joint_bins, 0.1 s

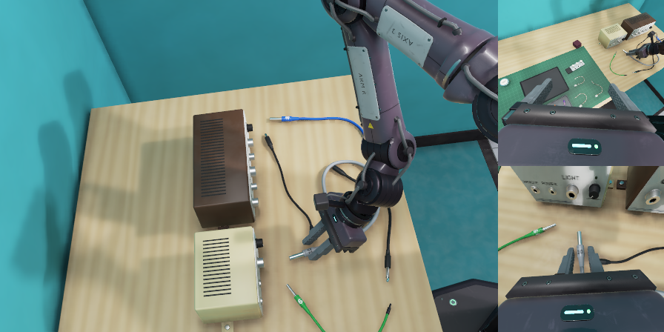R joints 42 101 -124 131 37 -41 -92, 256 -429 821, 54 -30 -78, -47 -88 1, 26. L joints 79 56 -59 114 -66 15 -100, 488 63 1146, 20 -71 -67, -96 -28 0, 110. Torso joints 753. Camera 580 -122 1787, -32 -47 -82, -71 70 -12

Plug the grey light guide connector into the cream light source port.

128 128 128 128 128 128 128 59 128 128 128 128 128 128 128 255 128
